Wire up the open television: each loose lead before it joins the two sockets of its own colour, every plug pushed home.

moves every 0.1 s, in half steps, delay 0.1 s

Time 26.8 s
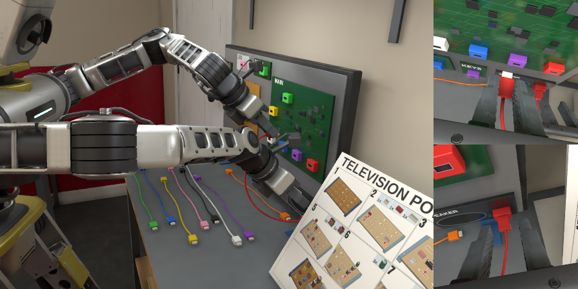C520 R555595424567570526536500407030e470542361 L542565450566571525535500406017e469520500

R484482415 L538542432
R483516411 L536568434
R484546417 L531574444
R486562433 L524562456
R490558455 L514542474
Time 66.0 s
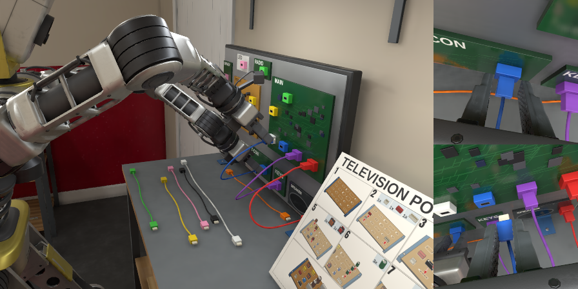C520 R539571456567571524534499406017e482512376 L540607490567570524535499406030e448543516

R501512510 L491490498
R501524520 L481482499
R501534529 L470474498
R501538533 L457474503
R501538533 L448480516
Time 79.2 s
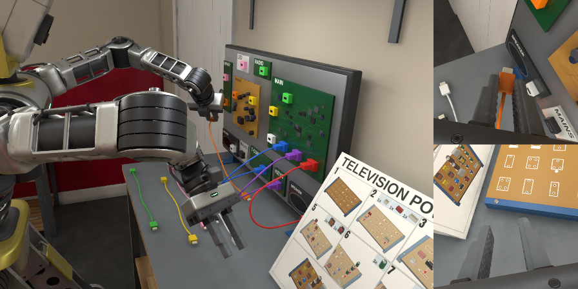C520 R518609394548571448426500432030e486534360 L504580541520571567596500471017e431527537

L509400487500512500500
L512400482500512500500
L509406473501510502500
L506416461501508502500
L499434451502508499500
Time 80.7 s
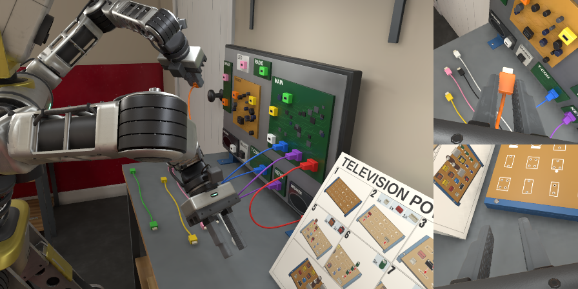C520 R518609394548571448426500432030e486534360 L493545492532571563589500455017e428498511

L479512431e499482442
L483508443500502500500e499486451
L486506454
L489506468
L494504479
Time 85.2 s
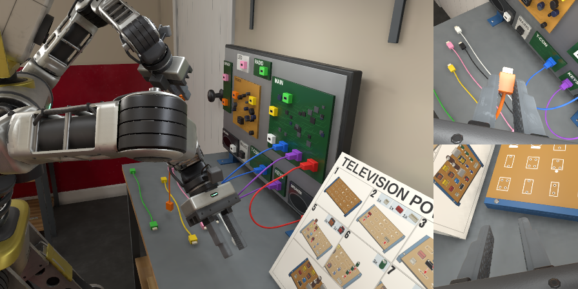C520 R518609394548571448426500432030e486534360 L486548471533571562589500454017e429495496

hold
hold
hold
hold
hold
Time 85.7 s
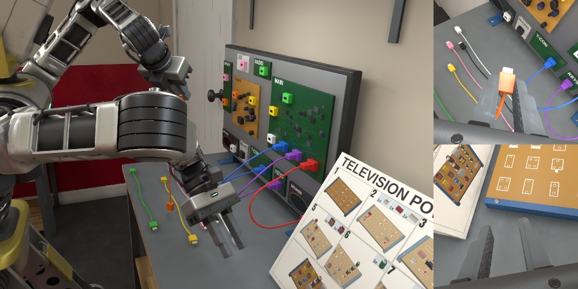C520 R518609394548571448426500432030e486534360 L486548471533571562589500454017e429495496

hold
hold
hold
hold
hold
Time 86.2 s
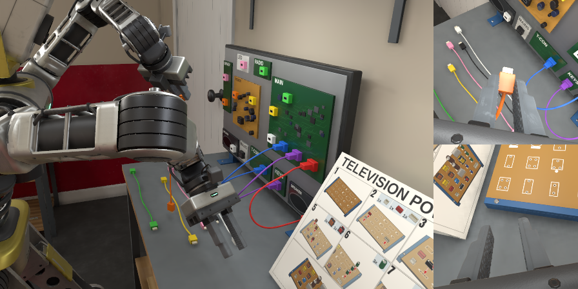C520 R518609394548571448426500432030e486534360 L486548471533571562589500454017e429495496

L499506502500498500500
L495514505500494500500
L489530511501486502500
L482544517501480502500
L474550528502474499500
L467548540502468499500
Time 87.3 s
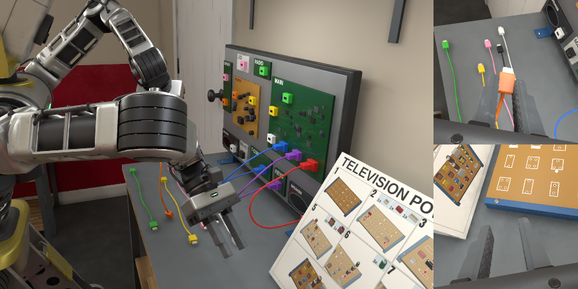C520 R518609394548571448426500432030e486534360 L473565487506571571600500492017e432498503

L456540568501474502500e488508549
L458548569501478502500e490512548
L460552567500482500500
L461556564500484500500
L465560561500486500500
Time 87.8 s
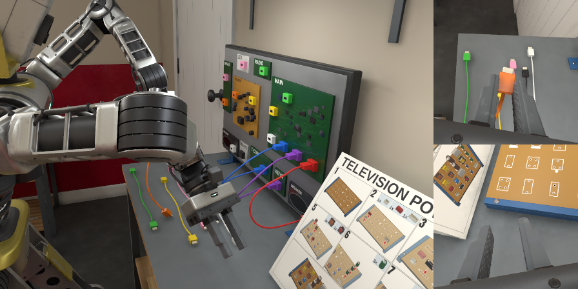C520 R518609394548571448426500432030e486534360 L462576506490570570599500514017e429501516

L467562561500488500500
L468564558498490501500
L471566555498490501500e498546554
L473566553500492500500e499564565
L474570550500494500500e496572563
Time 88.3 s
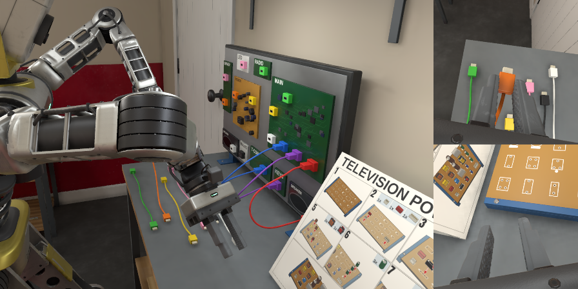C520 R518609394548571448426500432030e486534360 L453594522481571568597501526017e428509529

L476572548500494500500e491576558
L477576545500494500500e490572548
L480576543e485572545
L483574538501498498500e481578544
L486570533e484570533
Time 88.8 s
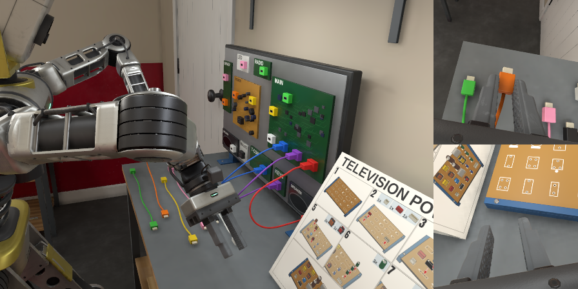C520 R518609394548571448426500432030e486534360 L446614535477571567595501531017e425529543

L490556525500500500500e489554520
L494542518e488542516
L496526509e490526511
L497512505
hold
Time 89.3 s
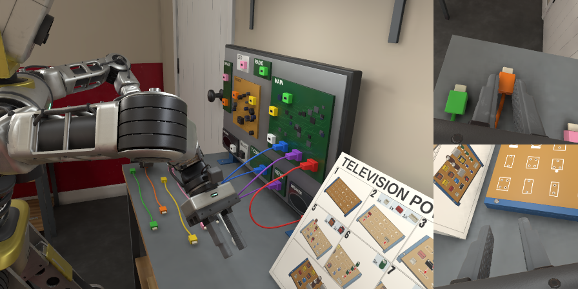C520 R518609394548571448426500432030e486534360 L444627541477571567595501532017e422543549

L500502500
hold
hold
hold
L500500500500500500513
hold
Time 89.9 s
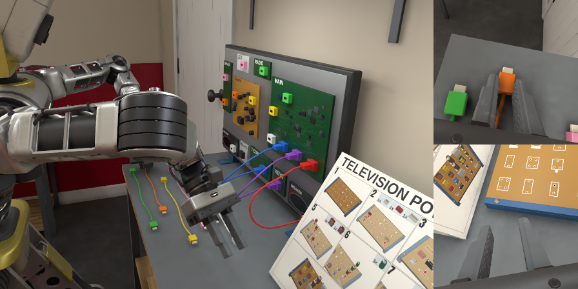C520 R518609394548571448426500432030e486534360 L443628542477571567595500532017e422544549

hold
hold
R496500509500504500500 L502494499
R488502524500510500500 L501484498
R477504547500518500500 L506474490500502500500
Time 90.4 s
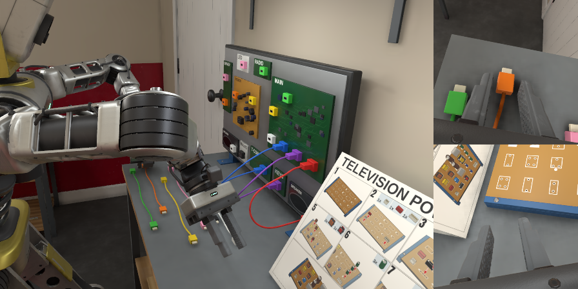C520 R517609395547571447425500434030e487534361 L444627541477571567595500531030e422544549

R468506573500526500500 L514462482500508500500
R460508591500534500500 L529456469500516500500
R456508599500536500500e511514619 L544456455500526500500
R454508599500536500500e500506622 L553458444500532500500
R455506597500536500500e489504615 L561460440500536500500
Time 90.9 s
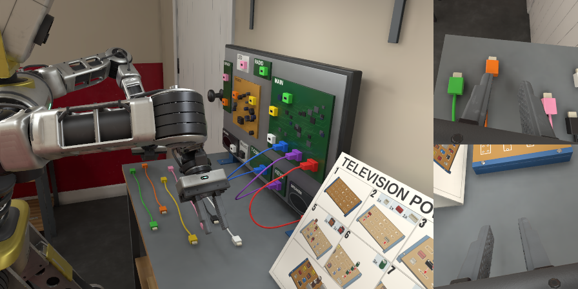C520 R507610417531571436410500457030e491538385 L451616533488571570599500517030e425538546

R462508583500532500500e483504598 L563462440500538500500
R473506561500522500500 L563464440500538500500
R483502536502512499500 L554468446500532500500
R493500514 L541476458500524500500
R501500502500502500500 L524486475500514500500
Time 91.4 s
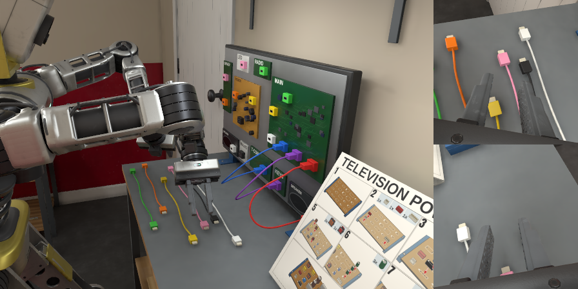C520 R499612434516571431403500478030e488540407 L467607518511571570599500485030e434532536

L511492489499506498500
hold
hold
hold
B500500505
B500500519
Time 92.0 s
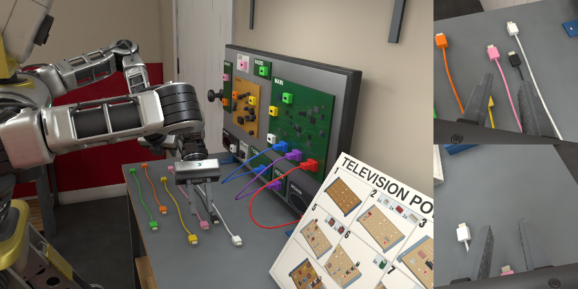C520 R500612434516571431402500478030e488540407 L469605515514571569598500480030e435530534

R499500502 B500500537
L499502502 B500500551
B500500555
L498500501 B500500548
B500500533
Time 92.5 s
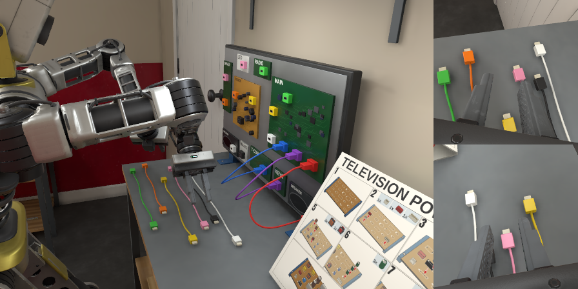C520 R498612450525571434406500465030e491540422 L456606526504571571600500494030e420531540

hold
R501502498 L503500497
hold
L500500500
hold
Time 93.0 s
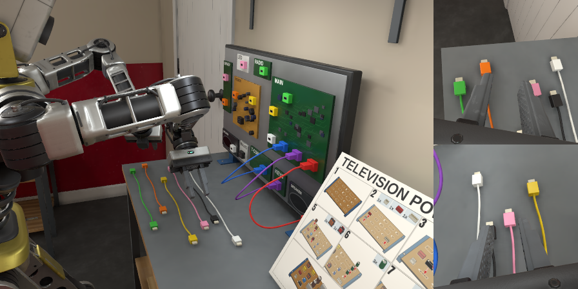C520 R497612456529571435409500459030e491540428 L451606530500571571600500500030e414531541

hold
hold
R525526510 L525526510
R546550519 L546550519
R543546515 L541548516
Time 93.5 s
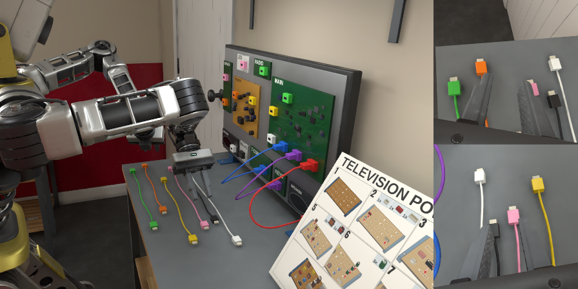C520 R500615457529571435409500460030e491542429 L454609531500571571600500500030e415532541

R525526508 L525526508500502500500
R509510504 L509510502
hold
hold
hold
R507514486501500502500
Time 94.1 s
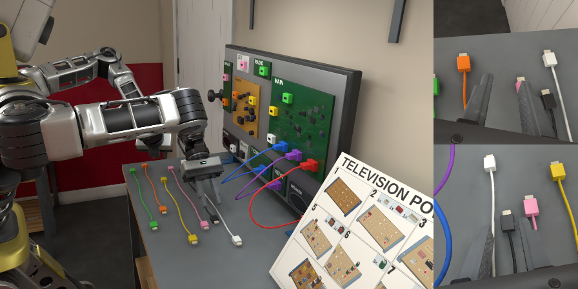C520 R505621459529571435409500459030e490547431 L459614533500571571600500499030e418537540

R511530472
R510530475 L502500499
R507520486
R502512493
R501506498
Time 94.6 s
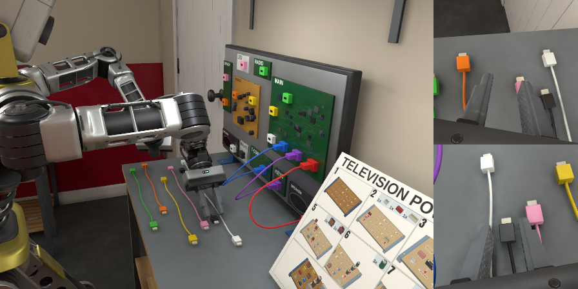C520 R507626455528571435409500459030e492550428 L459614533501571571600500499030e418537540

hold
R500500500
R500500500500500500470
hold
hold
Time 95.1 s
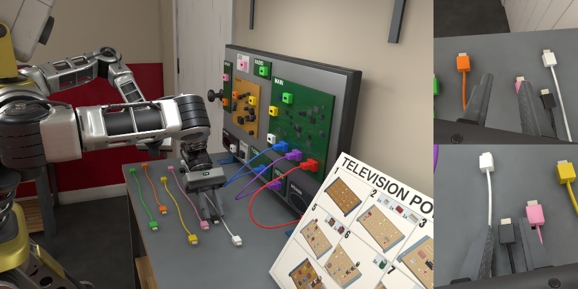C520 R507627454528571435409500459018e492550428 L459614533501571571600500499030e418537540

hold
R500498500 L496500501
R498492501 L483500505
R496484501500498500500 L463500510
R494478502500490500500 L435500519
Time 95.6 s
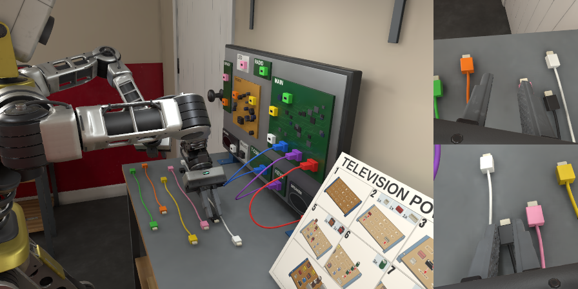C520 R507626454529571436409500459017e492550428 L456614534501571571600500499030e418536540

R490476503500482500500 L415502529
R484482502500474500500 L423506539
R479492499500468500500 L448512547
R479498497500464500500 L500514546
R479498499500462500500 L547516535e503526503
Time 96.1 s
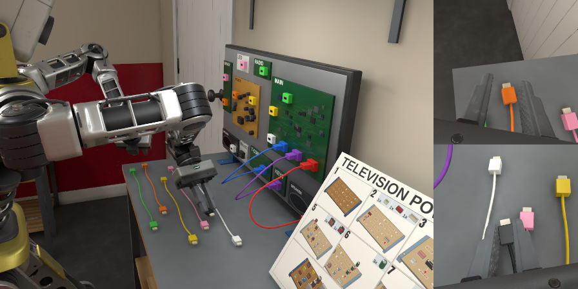C520 R503622454542571444420500440017e492544426 L440616543501571571600500499030e404535550

R479498499500462500500 L583514515e534534487
R477500500500462500500 L600514496
R477498500498462501500 L607510474
R476498502499462502500 L603508458
R476498504501462502500 L589506445
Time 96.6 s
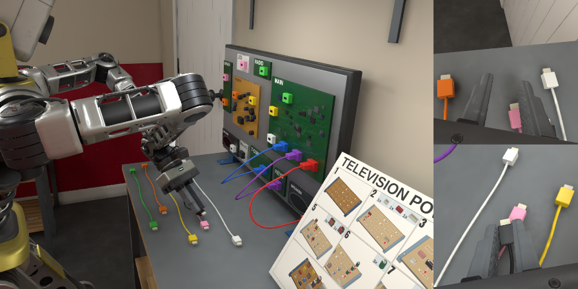C520 R497621455560571462447499415017e492539425 L464620543500571571600500500030e414542544

R479498506500462500500 L574504437
R488496509500462500500 L553502442
R498496515500462500500 L532502458
R509498518500462500500 L515502477
R520498520500462500500
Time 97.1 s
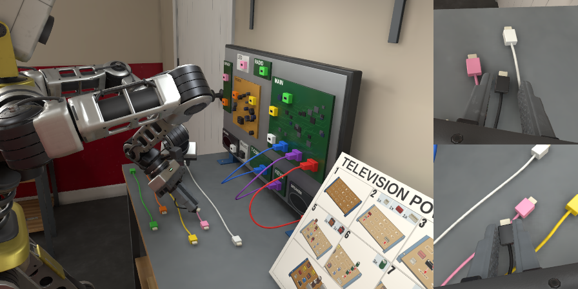C520 R494620457569571486481499402017e492535424 L479621530500571571600500500030e428547530

R524498520500462500500e512496468 L502500499
R526500520500462500500e519504456
R526500518500460500500e523512446
R525498516502462499500e520508445
R523500515502466499500e513500455
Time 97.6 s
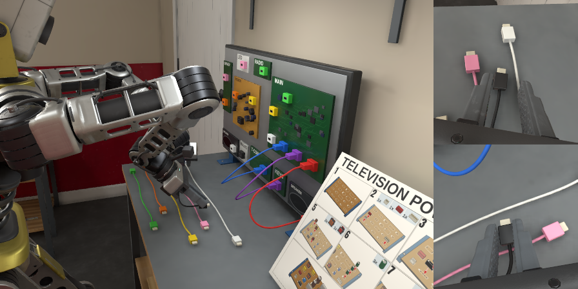C520 R501620463570571511517499401017e496534414 L479620530500571571600500499030e429547529

R518500512500472500500e510502460
R510500508500482500500e508510469
R505500505500490500500e506512478
hold
hold
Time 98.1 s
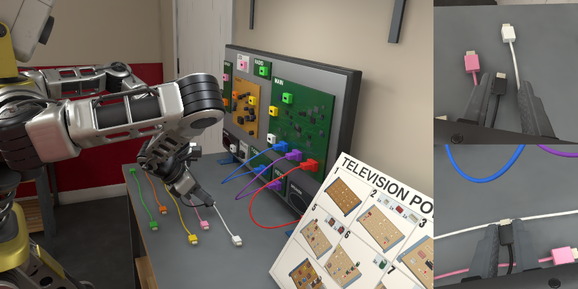C520 R504620465566571524535499406017e499536405 L479621530501571571600500499030e429547529

hold
L496520501500502500500
L492538502500506500500
L495536505
L500522506
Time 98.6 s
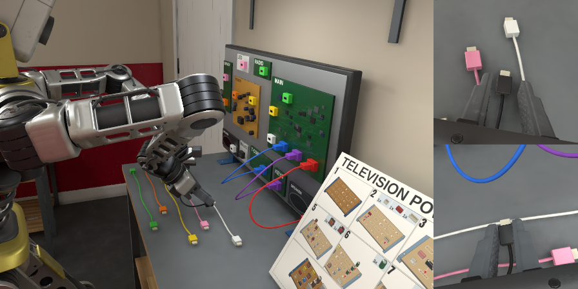C520 R504620465566571524535499406017e499536404 L478626530502571571600500497030e429549530

L499512504
hold
hold
L500500500500500500470
hold
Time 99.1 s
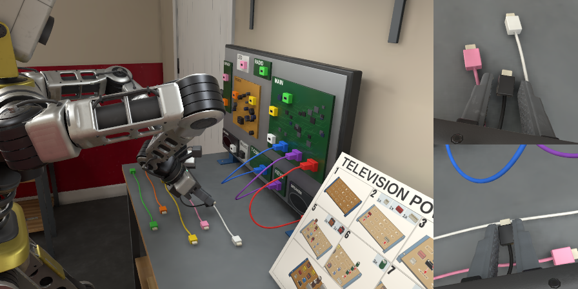C520 R504620465566571524535499406017e499536404 L478628531502571571600500497028e428551530

hold
hold
R501500504
R505498517 L500494500
R510494537 L499484502500504500500
R516490566 L496474518500510500500
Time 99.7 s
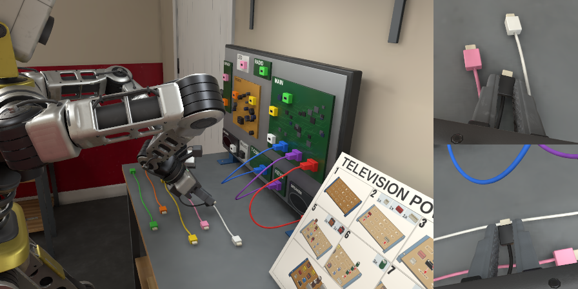C520 R504620466566571524535499406017e499536405 L478627531502571571600500497017e428550530

R520488590 L493470537500516500500
R522486604 L493468560500524500500
R523484608 L493466576500532500500
R523484608 L501456581500538500500
R525484609 L507448575498538501500
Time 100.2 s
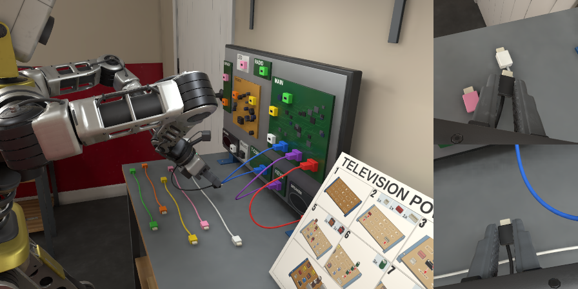C520 R510617490566571524534499406017e494537421 L477619543516570569598500478017e419542540

R525484609 L516438566500538500500e422470548
R524484605 L522432560500538500500e426480540
R520486592 L530426552500538500500
R518488576 L536420542502538499500
R512492546 L541418528502540499500
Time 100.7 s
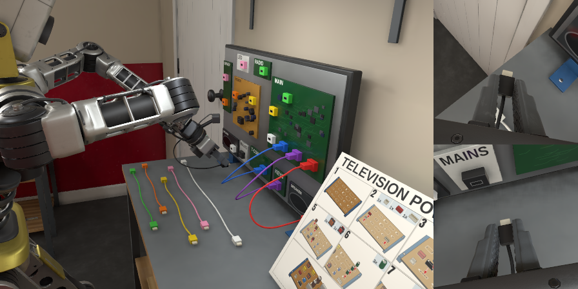C520 R516613518566571524534499406017e484544439 L481602561539571559584500445017e399533552

R506496523 L546418517500540500500
L551420499500538500500
R501500502 L555426481500538500500
L556438460500538500500
L552448445502538499500
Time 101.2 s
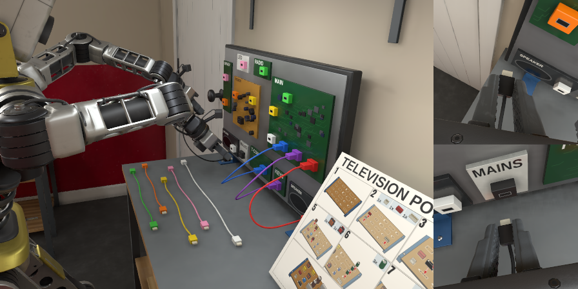C520 R518611525566571524535500406017e480547444 L494581563557571541558500419017e393526552

L542466441502532499500
L530482451500524500500
L516494469500514500500
L507498486500506500500
hold
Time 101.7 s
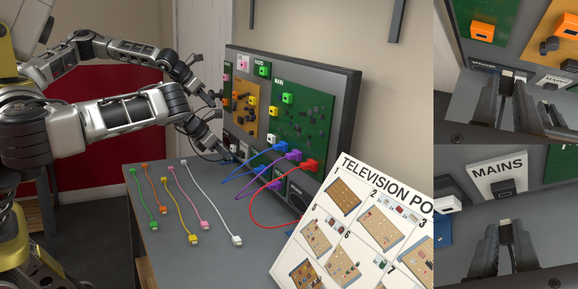C520 R518611525566571524535499406017e480547444 L504572550566570526536500407017e398524550

L499500498498502501500
L500500500
L501500502500500500500
R502500499
R512494499
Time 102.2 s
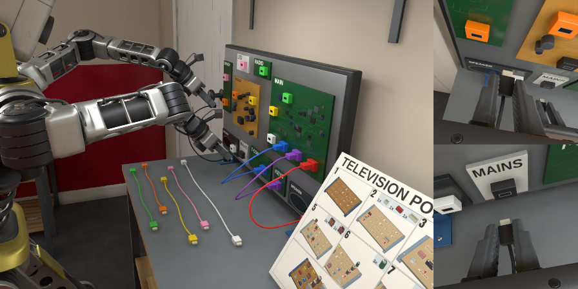C520 R518611525566571524535499406017e480547444 L504572550566571524535500406017e398524550

R523486500
R525484502502498501500
R521486503
R517492502
R513498503
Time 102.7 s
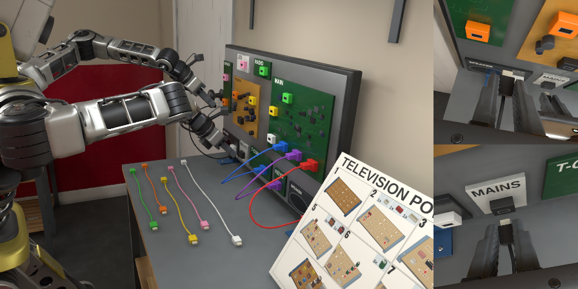C520 R523609525566571525536500407017e481546443 L504572550566571525535500406017e398524550

R511502503
R509500504
R511500501
R515502500
R519502501
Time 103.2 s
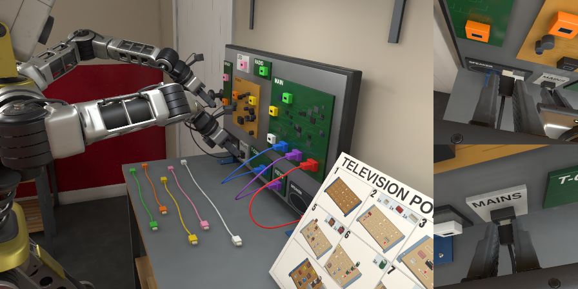C520 R525608526565571525536501407017e480547444 L504572549566571525535500406017e398524550

R523502502
R526502503
R528502503
hold
R518502499
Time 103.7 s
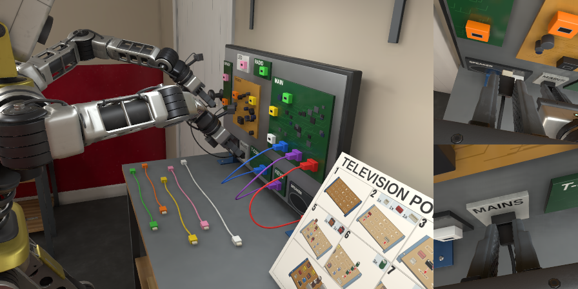C520 R527608526564572525536501407017e479549444 L504572549566571525535500406017e398524550

R512502499
R506500498
R504500499
hold
hold
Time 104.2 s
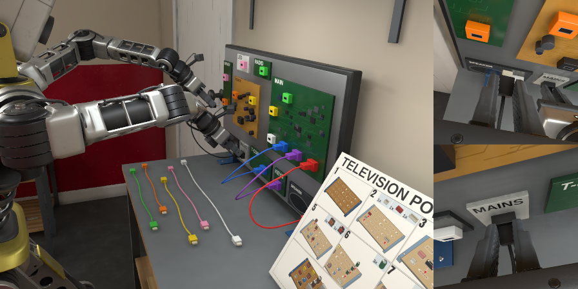C520 R527608526565571526536501407017e480548444 L504572550566571525535500406017e398524550

R504500499499500498513
hold
hold
hold
R496496501
R491490498
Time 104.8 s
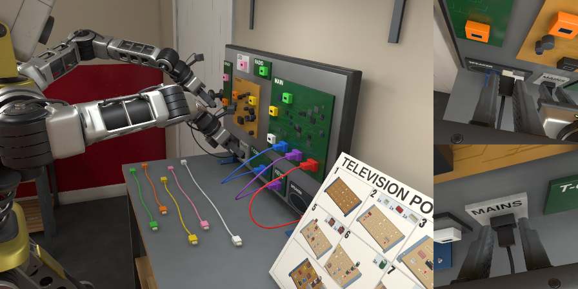C520 R527608526566571525536500407030e480548444 L504572550566571525535500406017e398524550

R483480492 L501502496
R478470481501500502500 L504504491e507494494
R482464463 L512512476e518494489
R492464440 L524520456
R502472421 L533532437
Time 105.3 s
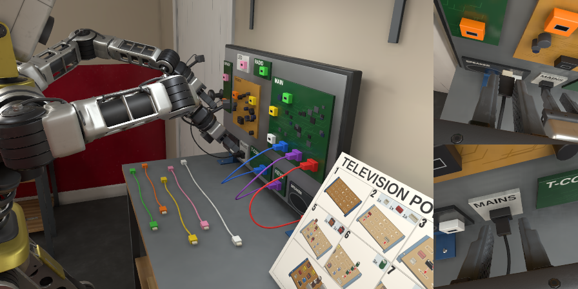C520 R523602522565571526536501407030e484541439 L505574547566571525535500406017e399523549

R510486406 L541538423
R511502410 L541536423
R510518429 L535530437
R507522455 L522520459
R503516479 L511510480
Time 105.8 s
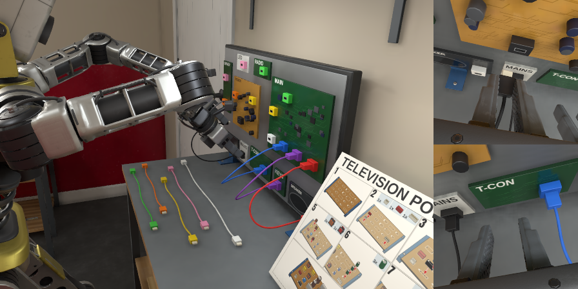C520 R524600500565571526536501407030e493532420 L515583529566571525535500406017e414526540

R500508494
L500500500
hold
hold
L508492506
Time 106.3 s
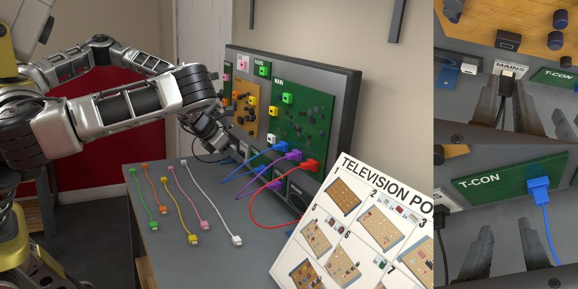C520 R525602498565571526536501407030e494533418 L517584526566571525535500406017e416527539

L514484515498498499500
L517484516
L516488514
L515492508
L514496505
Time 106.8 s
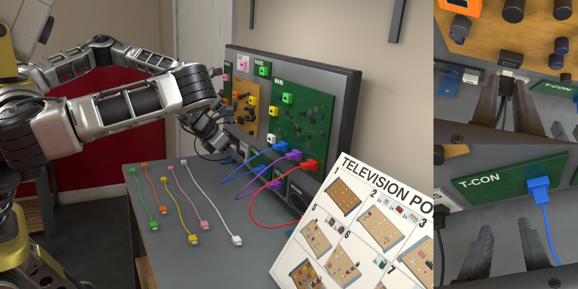C520 R525602498565571526536501407030e494533418 L520581530566571524536499407017e417527538

L511498503
L510500506
L512500505499500498500
L514500507
L517500508
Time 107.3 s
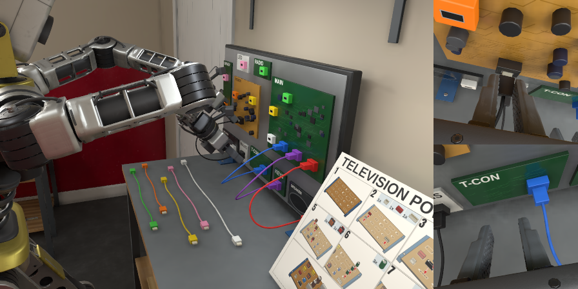C520 R525602498565571526536501407030e494533418 L523580530566571524536498407017e418528537

R502502499 L519500509
hold
hold
L507500504
L502500501
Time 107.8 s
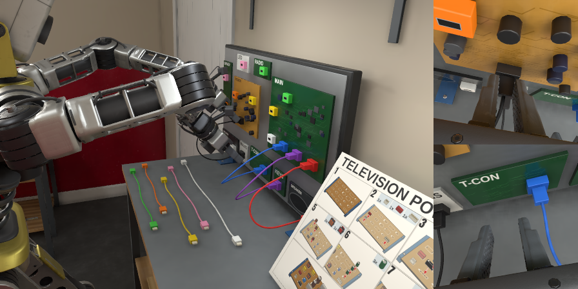C520 R525602497565571526536501407030e494533418 L524580531566571524535499406017e419529536

hold
L502500499
hold
hold
L502500499500500500513
hold
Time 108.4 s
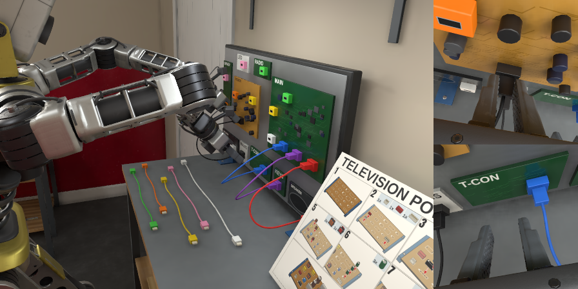C520 R525602498565571526536501407030e494533418 L524580531567570524535499407017e419529537

hold
hold
R494496493500504500500 L496496501
R485490481500510500500 L491490498
R471484460500518500500 L482480494500498500500
